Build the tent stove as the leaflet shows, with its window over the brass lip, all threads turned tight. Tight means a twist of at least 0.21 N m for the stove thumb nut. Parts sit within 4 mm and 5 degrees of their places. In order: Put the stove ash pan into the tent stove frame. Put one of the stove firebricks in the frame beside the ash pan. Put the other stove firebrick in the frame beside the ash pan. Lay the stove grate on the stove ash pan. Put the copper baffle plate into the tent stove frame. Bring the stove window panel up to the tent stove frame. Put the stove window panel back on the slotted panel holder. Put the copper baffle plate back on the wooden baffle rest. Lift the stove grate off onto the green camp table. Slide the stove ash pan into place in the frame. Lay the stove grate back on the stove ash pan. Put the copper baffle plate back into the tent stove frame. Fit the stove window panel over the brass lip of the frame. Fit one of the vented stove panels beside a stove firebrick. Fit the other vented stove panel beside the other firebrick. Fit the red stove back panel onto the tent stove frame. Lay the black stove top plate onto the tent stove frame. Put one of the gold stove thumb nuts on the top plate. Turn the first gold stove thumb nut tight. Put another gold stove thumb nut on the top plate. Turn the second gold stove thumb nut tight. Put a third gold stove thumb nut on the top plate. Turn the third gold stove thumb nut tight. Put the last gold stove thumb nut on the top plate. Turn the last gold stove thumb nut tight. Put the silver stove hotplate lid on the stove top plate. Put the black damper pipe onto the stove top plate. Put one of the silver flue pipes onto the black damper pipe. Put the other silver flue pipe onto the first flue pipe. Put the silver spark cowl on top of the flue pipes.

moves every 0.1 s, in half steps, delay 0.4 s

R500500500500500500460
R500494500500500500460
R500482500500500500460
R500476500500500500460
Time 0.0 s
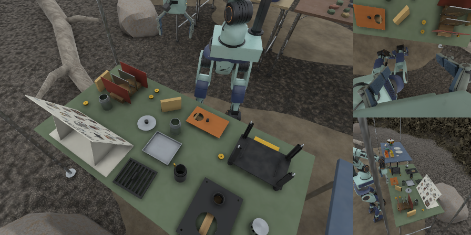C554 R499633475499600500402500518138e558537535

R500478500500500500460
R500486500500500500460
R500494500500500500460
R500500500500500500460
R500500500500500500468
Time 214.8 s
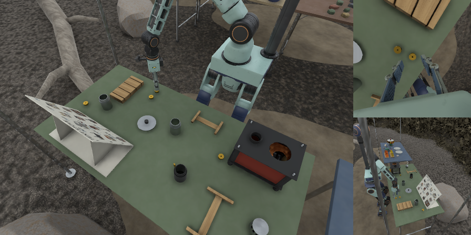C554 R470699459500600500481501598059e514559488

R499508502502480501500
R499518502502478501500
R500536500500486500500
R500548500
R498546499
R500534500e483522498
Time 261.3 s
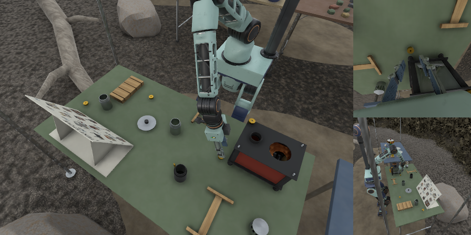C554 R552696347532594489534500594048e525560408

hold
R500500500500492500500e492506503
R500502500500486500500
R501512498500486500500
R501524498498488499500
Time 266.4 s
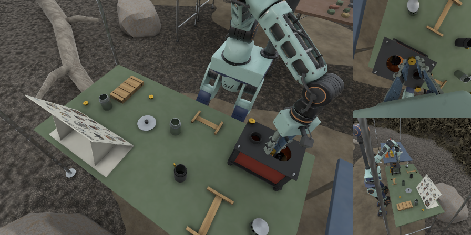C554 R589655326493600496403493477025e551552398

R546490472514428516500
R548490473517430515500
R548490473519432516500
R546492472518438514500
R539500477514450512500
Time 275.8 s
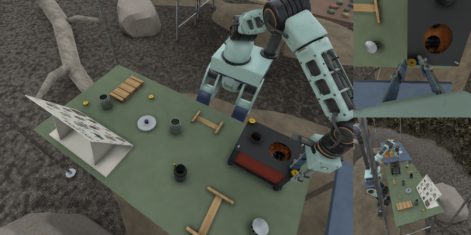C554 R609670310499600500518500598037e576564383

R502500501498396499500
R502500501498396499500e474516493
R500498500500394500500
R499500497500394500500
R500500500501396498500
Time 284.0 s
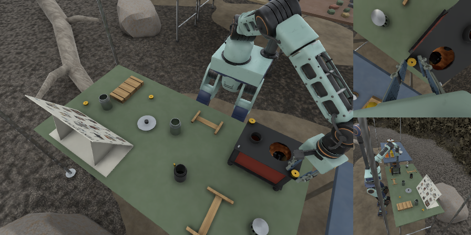C554 R610670310499600500452500588037e571566381

R500500500501398498500e477522492
R500500500500396500500
R500500500500396500500
R500500500500396500500e480520494
R500500500498394499500
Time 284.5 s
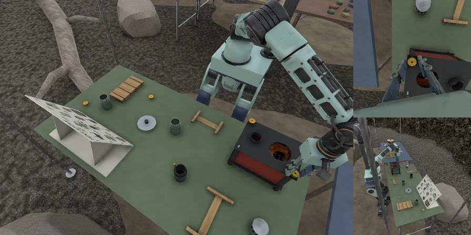C554 R610670310500600500400500509037e564571379

R500500500498396499500
R500500500500396500500e483524493
R501500498500396500500
R498500499500396500500
R500500500500396500500
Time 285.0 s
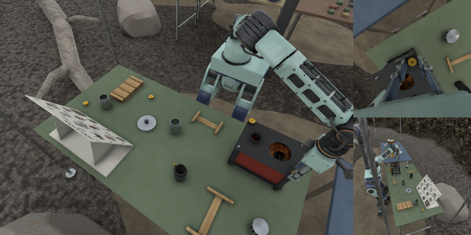C554 R610670310500600500436499423037e559576378

R502500501500396500500e487522495
R500500500500394500500
R500500500500396500500
R500500500499398497500e487520495
R500500500499396497500
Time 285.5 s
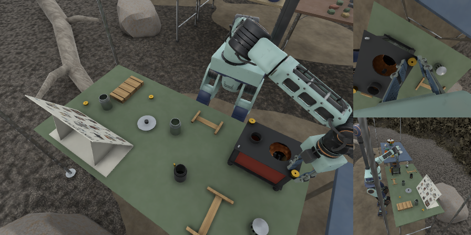C554 R609670310499600500527500404037e555581376

R498500499500398500500
R502500501499412502500e496518495
R502500501500434500500
R498502499500462500500
R498500499
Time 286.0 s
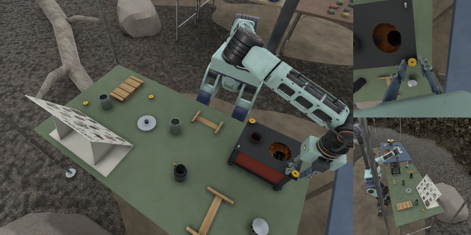C554 R609670310500600500595500468037e552586375

hold
hold
R500500500500500500477
hold
hold
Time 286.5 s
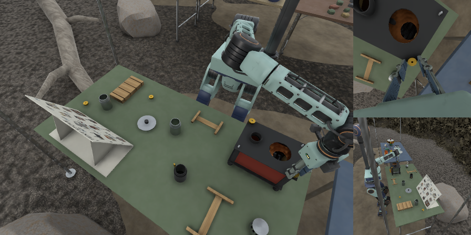C554 R609671310499600500598501519037e551589375

hold
hold
hold
R500500500500504500500
R500500500500524500500
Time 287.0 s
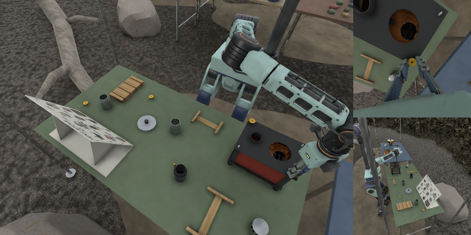C554 R609670310499600500598501519025e551589375

R500500500500548500500
R500500500500574500500
R500500500500594500500e505488503
R500500500500602500500
R500500500500604500500
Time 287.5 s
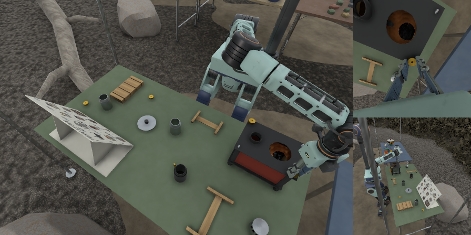C554 R609670310499600500600501507025e551589375

R500500500500604500500e510482503
R500500500502606501500
R500500500502604501500
R500500500500604500500e512482504
R500500500502602501500
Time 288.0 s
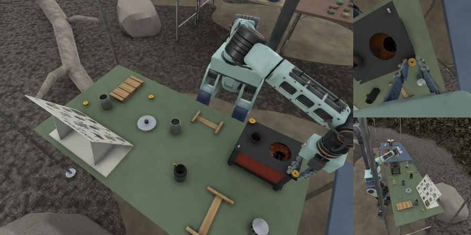C554 R609670310499600499569500427025e553584376

R500500500502604501500
R500502500502604501500e513482505
R500502500502606501500
R500502500502604501500
R502502501502604501500e518484505
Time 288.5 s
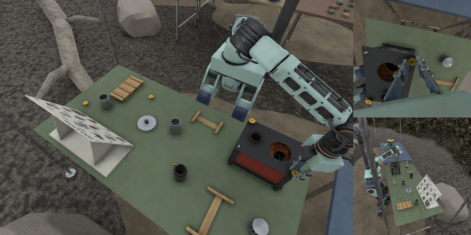C554 R609670310500600500479500402025e556579377

R502502501502604501500
R502502501502602501500
R501502503502602501500e518484505
R501502503502604501500
R501502503502604501500
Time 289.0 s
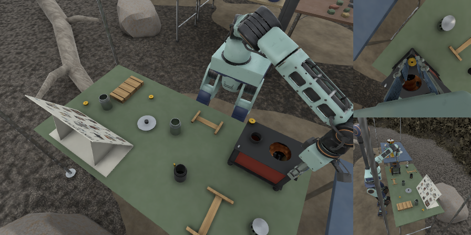C554 R609670310500600499407500463025e561574378

R501502503502604501500e522486505
R501502503502604501500
R501502503502604501500
R501502503502604501500
R501502503502604501500e525490504
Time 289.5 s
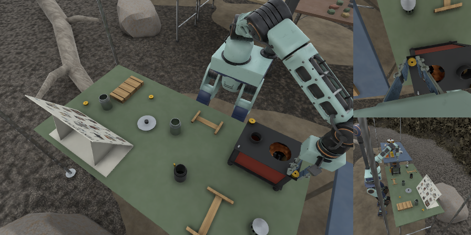C554 R609670310500600499416500555025e566569380

R502504501504604502500
R502504501504602502500
R501504503502588501500
R499502502502568501500e514496503
R500502500502536501500
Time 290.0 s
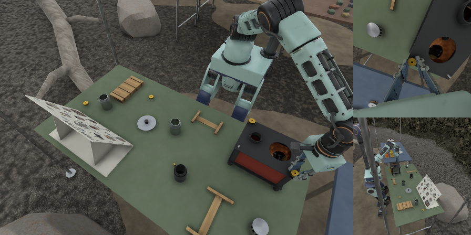C554 R609670310500600499498501600025e573565382

hold
hold
R499502502500496500512
R499502502500490500500
R500502500500476500500
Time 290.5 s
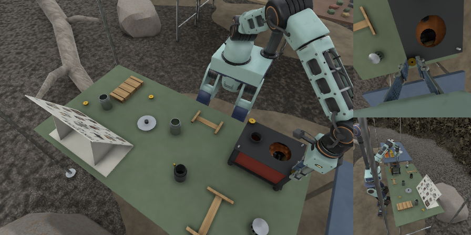C554 R610670310500600499555501583025e578563383

R501500498500458500500
R500500500500430500500
R500500500500408500500e475512492
R500500500500398500500
R500500500500396500500
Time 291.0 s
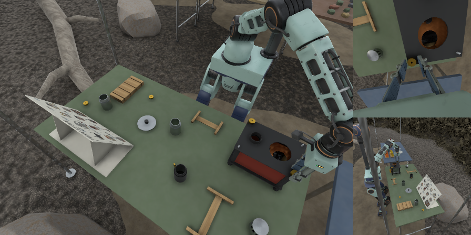C554 R610670310500600499544501590037e577563383

R500498500500396500500
R500498500501396498500e471518491
R498500499501396498500
R501502498499398497500
R502500501498396499500
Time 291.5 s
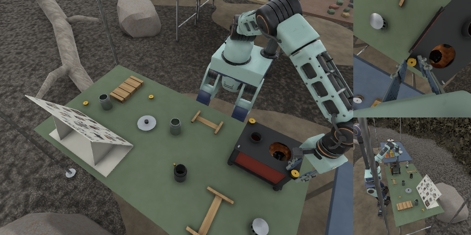C554 R610670310499600500459500591037e572566381

R500500500500394500500e476520494
R500500500500396500500
R500500500500396500500
R502498501500396500500e480520494
R500500500501398498500
